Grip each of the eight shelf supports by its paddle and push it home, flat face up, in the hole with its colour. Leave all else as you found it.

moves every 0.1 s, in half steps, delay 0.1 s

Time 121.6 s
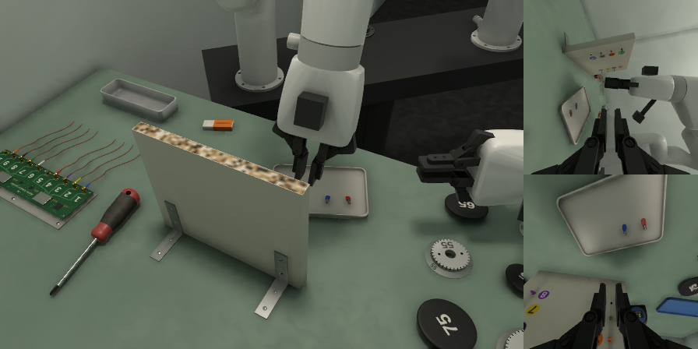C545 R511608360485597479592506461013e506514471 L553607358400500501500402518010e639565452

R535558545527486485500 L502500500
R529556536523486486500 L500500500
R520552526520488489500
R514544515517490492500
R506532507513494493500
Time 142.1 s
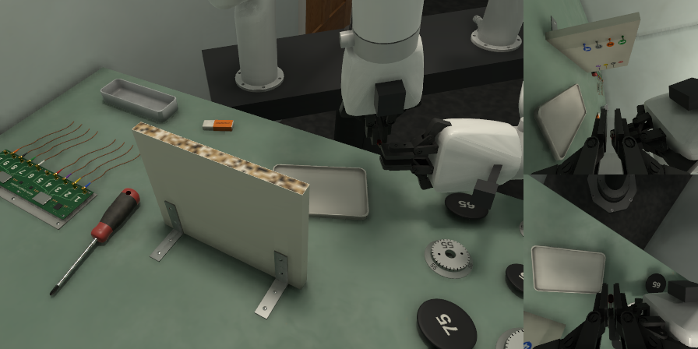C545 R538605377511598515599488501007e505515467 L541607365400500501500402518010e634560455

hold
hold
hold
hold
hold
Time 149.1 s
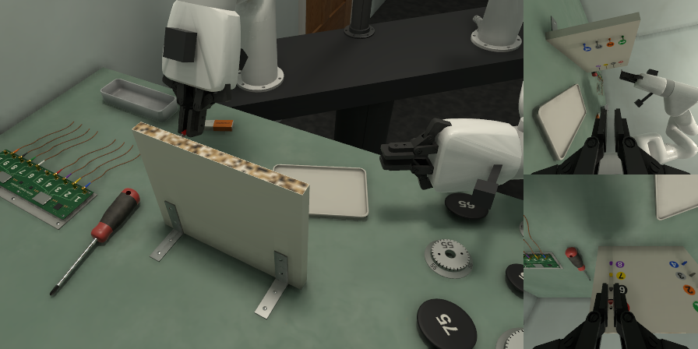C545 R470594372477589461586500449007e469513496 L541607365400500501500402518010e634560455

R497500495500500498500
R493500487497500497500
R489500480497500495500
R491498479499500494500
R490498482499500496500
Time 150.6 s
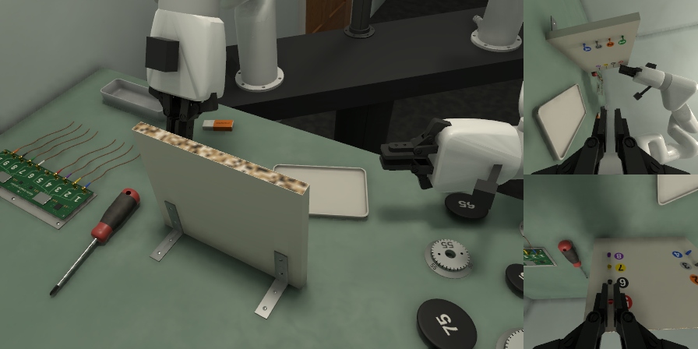C545 R467594366480589460586496449007e471512491 L541607365400500501500402518010e634560455

R493500489
R496500491
R496500493
hold
hold
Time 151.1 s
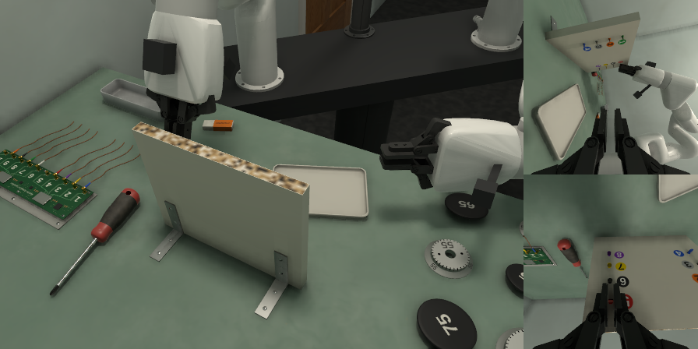C545 R466594365480590460586496449007e472512489 L541607365400500501500402518010e634560455

R497500497
R500500498498500500510
R500500498498500500506
hold
hold
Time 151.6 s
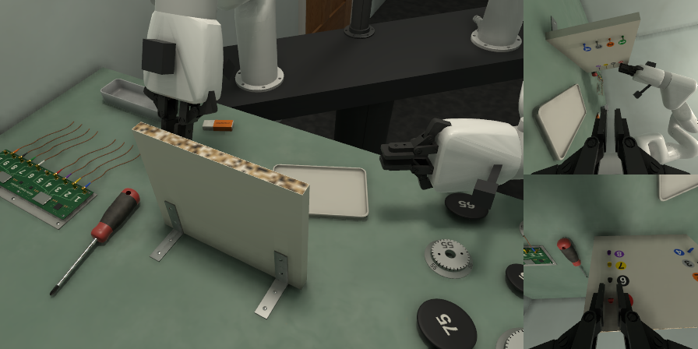C545 R466594364480589460586496449015e472512489 L541607365400500501500402518010e634560455

R500500502
R507500511e498500511
R513500522500500500510e492502520
R528502530e486504528
R541502534e482506529
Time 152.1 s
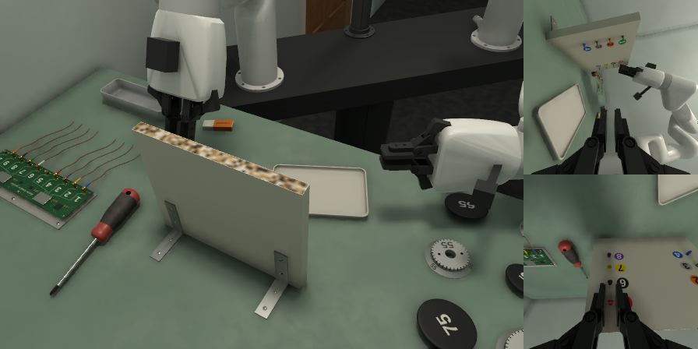C545 R467594366480589460586496449013e471512492 L541607365400500501500402518010e634561455

R571504533e492504520
R594506525e504500507
R596510517e513496493
R580508508e516494488
R553506506e512496491
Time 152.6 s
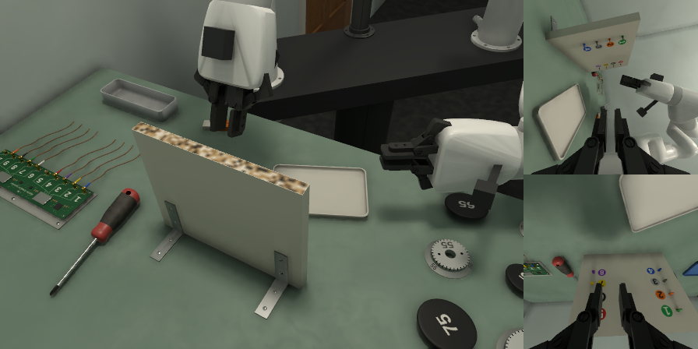C545 R485595373480589459586496450023e470513495 L541607365400500501500402518010e634561455

R538504505 L500500500
R517502504
hold
hold
hold
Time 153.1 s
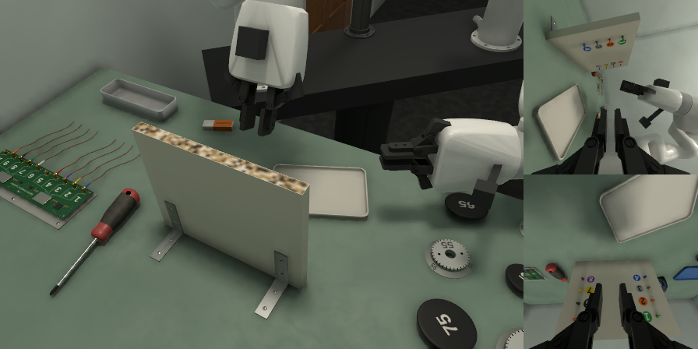C545 R493596374480589460586496449023e472512494 L541607365400500501500402518010e634560455

hold
hold
R500498498
hold
hold
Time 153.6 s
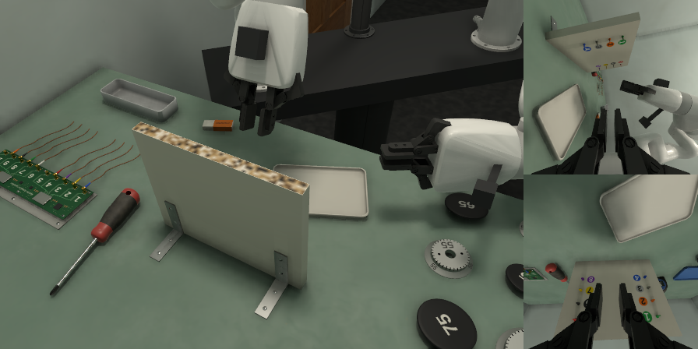C545 R493596374480589460586496449023e472512494 L541607365400500501500402518010e634560455

hold
hold
hold
hold
hold
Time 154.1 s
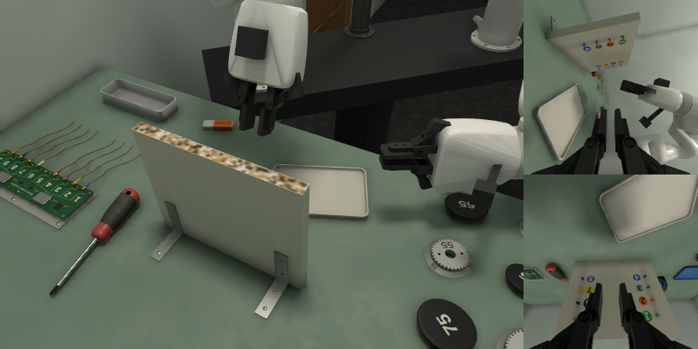C545 R493596374480589460586496449023e472512494 L541607365400500501500402518010e634560455

hold
hold
hold
hold
hold
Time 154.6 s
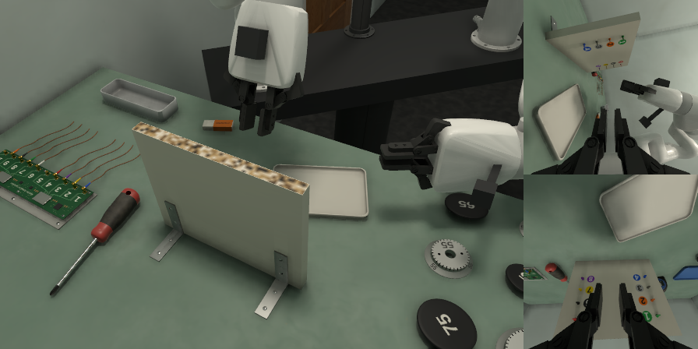C545 R493596374480589460586496449023e472512494 L541607365400500501500402518010e634560455

hold
hold
hold
hold
hold
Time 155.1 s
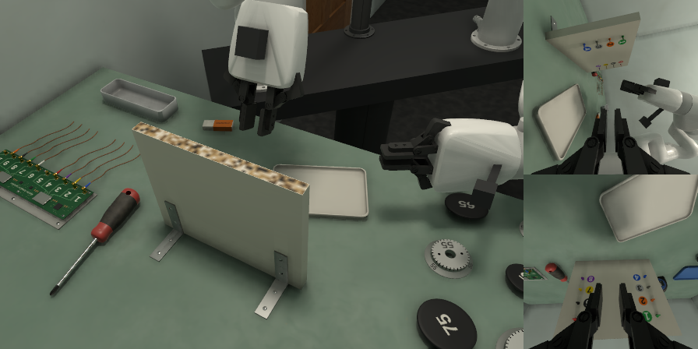C545 R493596374480589460586496449023e472512494 L541607365400500501500402518010e634560455

done
